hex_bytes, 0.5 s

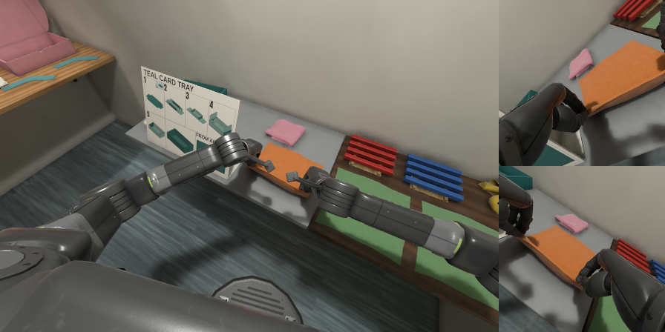R 171 568 344, -21 97 14, 34 -6 94, 0, tips 11 54 118, 18 49 123, 3 61 128, -12 50 122, -28 52 109. L 10 569 445, -3 100 9, -47 7 -88, 0, tips 17 -46 122, 17 -59 126, 4 -53 125, -13 -49 122, -27 -52 109. Base. Head 14 52. Camera 1442, 0 79 61, 100 0 0

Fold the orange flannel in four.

7C59D272C7D47F080FFFF8008008008008008008008008008008008008008008008126217398297FB802FFF800800800800800800800800800800800800800800800800800800800800
